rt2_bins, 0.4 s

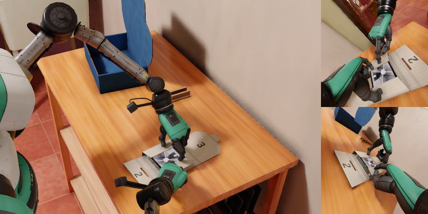R 490 63 7, 22 27 -94, 58 74 34, 0, tips 32 78 95, 29 110 121, 5 40 64, -10 38 59, -22 37 54. L 530 175 31, -1 1 -100, -39 92 1, 42, tips 15 -8 119, 15 -87 120, 6 -44 74, -10 -40 66, -22 -39 59. Camera 238 -678 924, 22 75 -62, 96 -28 0

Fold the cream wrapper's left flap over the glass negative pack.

0 117 124 143 126 130 128 255 128 128 128 128 128 128 128 128 128 128 128 128 128 128 128 127 128 123 128 128 128 138 129 129 128 128 128 128 128 128 128 128 128 128 128 128 128
